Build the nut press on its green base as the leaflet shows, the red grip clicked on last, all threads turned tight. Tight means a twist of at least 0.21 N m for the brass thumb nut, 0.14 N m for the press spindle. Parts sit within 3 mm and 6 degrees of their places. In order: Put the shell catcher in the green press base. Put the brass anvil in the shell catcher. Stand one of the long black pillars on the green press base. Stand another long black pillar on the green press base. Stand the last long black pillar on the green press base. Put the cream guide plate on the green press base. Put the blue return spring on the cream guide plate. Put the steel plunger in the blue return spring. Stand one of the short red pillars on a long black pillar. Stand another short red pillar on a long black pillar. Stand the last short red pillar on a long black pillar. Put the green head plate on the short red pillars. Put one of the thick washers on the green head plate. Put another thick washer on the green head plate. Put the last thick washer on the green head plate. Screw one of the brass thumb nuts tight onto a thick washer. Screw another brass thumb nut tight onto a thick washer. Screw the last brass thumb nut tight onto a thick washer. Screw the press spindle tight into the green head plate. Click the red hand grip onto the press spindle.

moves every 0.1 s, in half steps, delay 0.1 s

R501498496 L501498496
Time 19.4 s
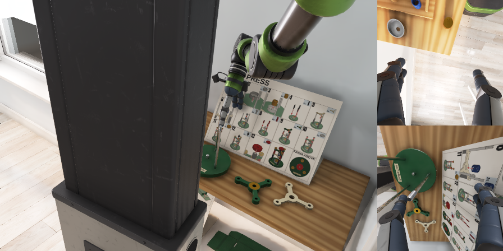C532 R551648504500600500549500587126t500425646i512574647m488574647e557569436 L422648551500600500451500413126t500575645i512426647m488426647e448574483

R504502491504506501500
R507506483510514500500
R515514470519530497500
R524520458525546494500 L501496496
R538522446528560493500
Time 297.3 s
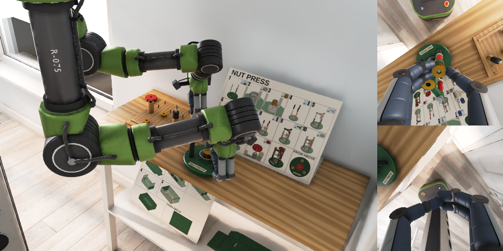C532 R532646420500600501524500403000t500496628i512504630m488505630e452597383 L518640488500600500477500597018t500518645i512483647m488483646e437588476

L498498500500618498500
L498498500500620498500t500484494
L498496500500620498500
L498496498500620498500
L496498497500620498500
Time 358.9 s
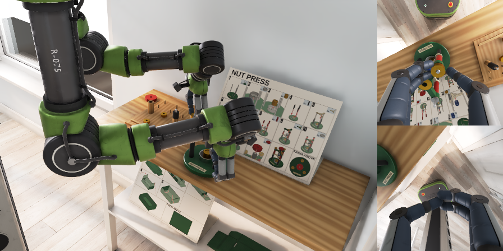C532 R532646420500600500524500403000t500496628i512504630m488505630e452597383 L518641489500600500460500592024t500520646i512480647m488479647e439588477

Lt500494500i500501499m500500499
Lt500496499i500505499m500504499
Lt500485493i500514495m500514496
Lt500475486i500523490m500523491
L498500500500510500500t500471483i500527488m500526489
L498498500500536500500t500472484
L500498500500564500500
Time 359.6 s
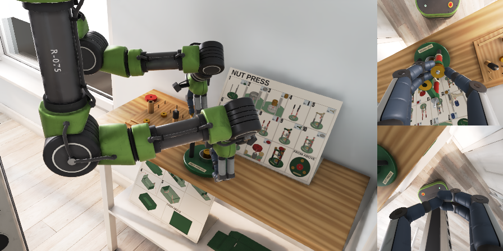C532 R532646420500600501524500403000t500496628i512504630m488505630e452597383 L518642489500600500461500592017t500515645i512482647m488480646e438588477

L500498500500582500500
L498498500500588498500i500527488
L494498499502590498500m500521491
L492498499502590498500
L492498499502590500500
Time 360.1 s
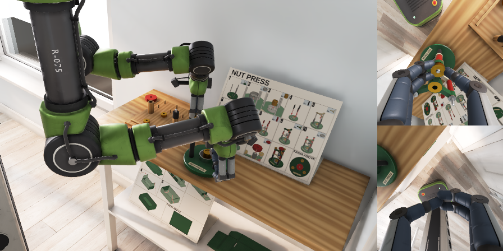C532 R532647420500600501524500403000t500496628i512504630m488505630e452597383 L519642489500600499511501599015t500515644i512481647m488485646e430591477

L492498499500586500500i500529487m500518492
L488498500500570500500
L487498504500550500500i500531486m500512494
L487498506500528500500m500509496
hold
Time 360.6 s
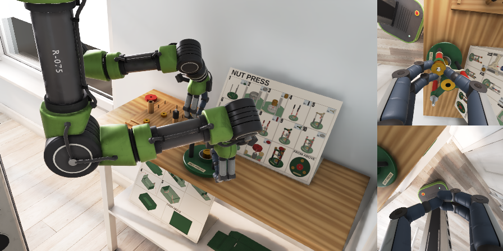C532 R532647419500600501524501403000t500496628i512504630m488505630e452597383 L520642488500600500561500580012t500514644i512480647m488492644e422594478

hold
hold
hold
hold
L491498503500496500500t500479490i500525490m500506497
